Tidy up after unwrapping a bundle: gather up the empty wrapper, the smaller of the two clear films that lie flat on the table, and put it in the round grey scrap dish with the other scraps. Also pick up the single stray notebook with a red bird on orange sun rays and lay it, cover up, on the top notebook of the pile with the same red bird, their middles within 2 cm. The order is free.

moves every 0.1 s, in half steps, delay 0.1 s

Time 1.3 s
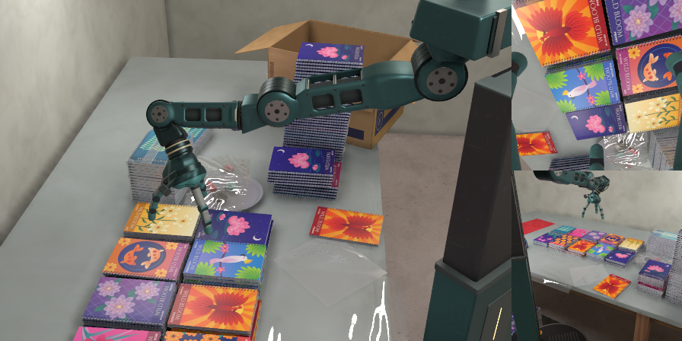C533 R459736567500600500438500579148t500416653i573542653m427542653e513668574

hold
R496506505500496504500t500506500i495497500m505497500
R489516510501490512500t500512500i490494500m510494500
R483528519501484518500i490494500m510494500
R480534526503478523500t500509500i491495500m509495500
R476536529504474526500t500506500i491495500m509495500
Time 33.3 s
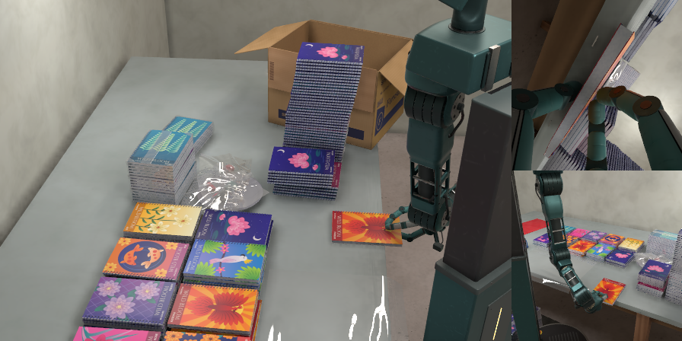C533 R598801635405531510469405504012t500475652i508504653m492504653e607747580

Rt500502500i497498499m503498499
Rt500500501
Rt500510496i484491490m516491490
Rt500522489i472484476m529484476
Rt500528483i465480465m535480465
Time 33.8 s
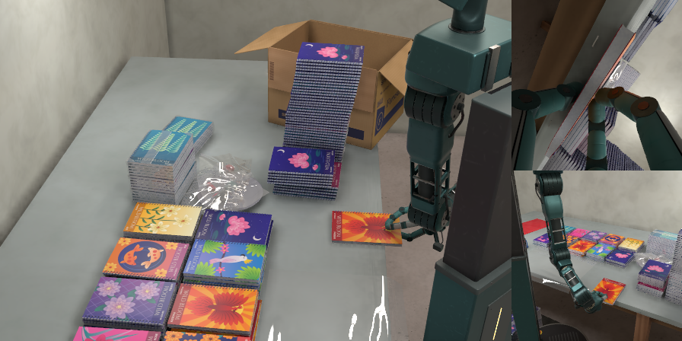C533 R598801635405531510469405504007t500478652i506503653m494503653e607747580

Ri466480466m534480466
Rt500527484i466480467m535480466
hold
hold
R493492501501500503500
R484482502500500509500
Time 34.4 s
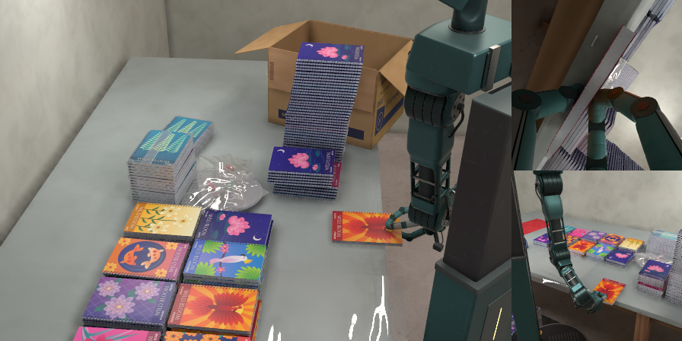C533 R598801635405530510470405503005t500479651i505503652m495503652e607747581

R472466503502500516500
R463456505503500523500
R451452502504500526500t500524486
R440452501503500528500t500523487
R421456499504500521500
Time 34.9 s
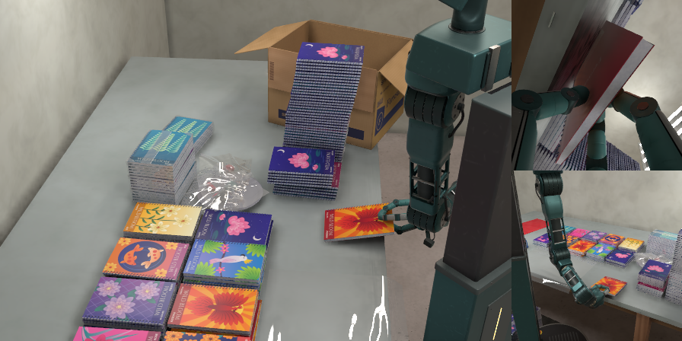C533 R590792635402514511486401502003t500483649i505503652m495503652e606748579

R404460498502500516500
R393466493501500512500
R391472494501500512500
R391476493501500512500
R390476490501500512500
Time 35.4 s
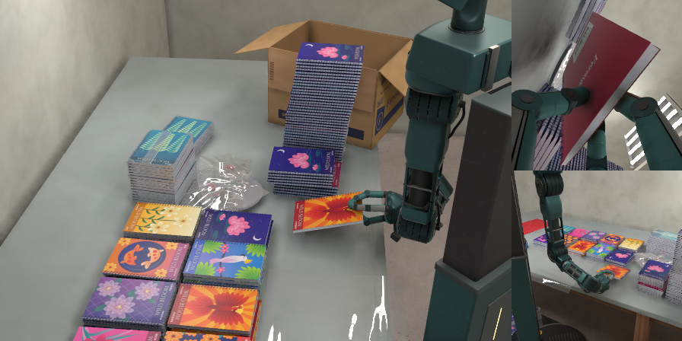C533 R569783635401502510498400500002t500483648i505503652m495503652e597749570

R392478482501502512500
R393482475501502512500
R394486467
R395486461502502505500
R400488455
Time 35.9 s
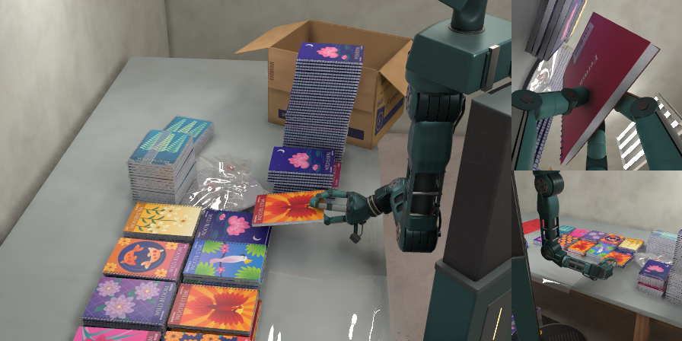C533 R541778630401493510507400500002t500483648i505503652m495503652e596749559

R402492449
R406496442500502500500
R406498436
R410498433500502500500
R414498428
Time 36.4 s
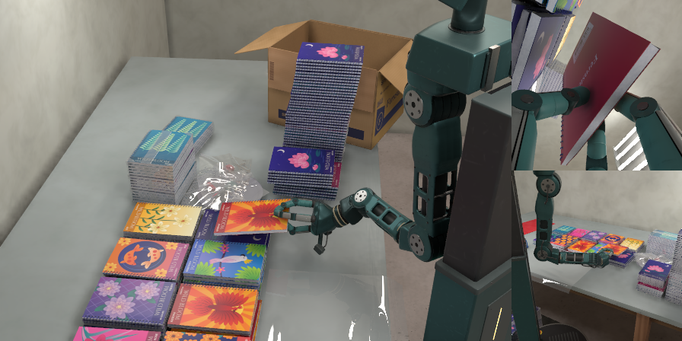C533 R515775617401492512508400500002t500483648i505503652m495503652e604748553

R423498419502502501500
R432498412502502501500
R449498409
R462498408501500498500
R477498406
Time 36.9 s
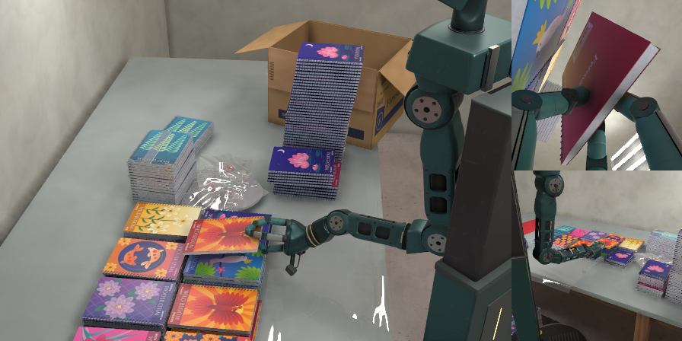C533 R495775595401492514508400500002t500483648i505503652m495503652e611747559

R486498406499500497500
R499500405499500497500
R507500407499500497500
R512500406499500497500
R513500407499500497500
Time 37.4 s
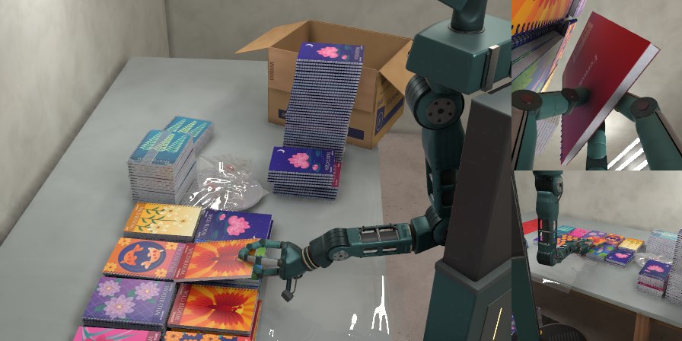C533 R492776573401495514505400499002t500483648i505503652m495503652e615747568

R514500410
R514500416501498498500
R512500431
R508500449
R505500474498500499500
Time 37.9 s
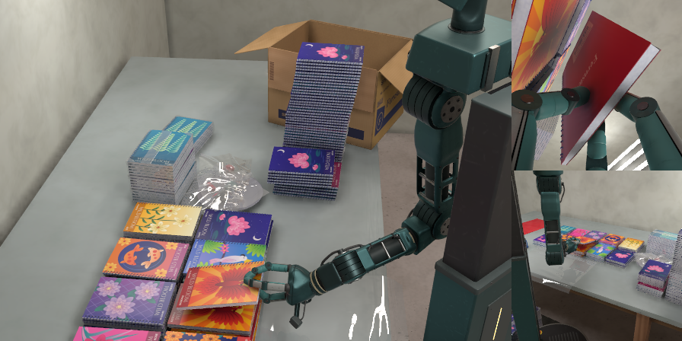C533 R496776549401498513502400499002t500483648i505503652m495503652e609748574

hold
hold
hold
R500500500501500503500
R500500500502500501500
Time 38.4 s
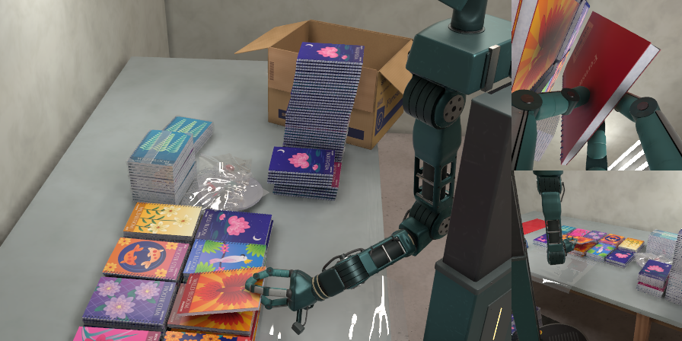C533 R497776545401499513501400500002t500483648i505503652m495503652e608748574

R504508500500500496500
R511516500497500488500
R518526499496500479500
R521530498496498474500
R521534498496498470500
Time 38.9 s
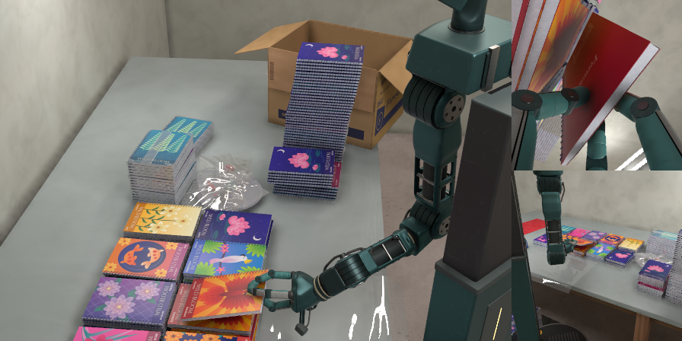C533 R498779545401505513495400501002t500483648i505503652m495503652e608748575

R515534500497500468500
R507528499497500468500
R502522501496500470500
R500518500496500470500
R497516501495500472500t500526485
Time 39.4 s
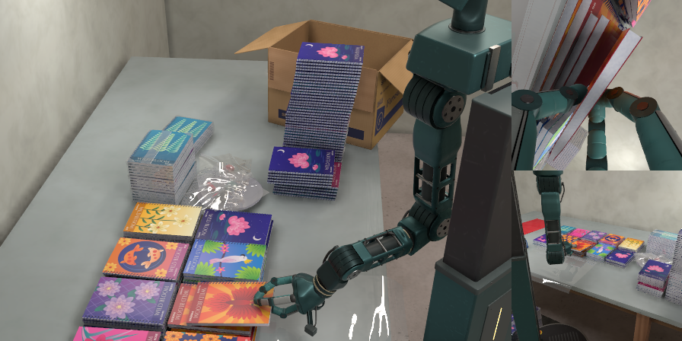C533 R502788545406533512467406504004t500480651i505503652m495503652e606748573

R497514501496500479500t500527484
R497512501497500483500
hold
hold
hold
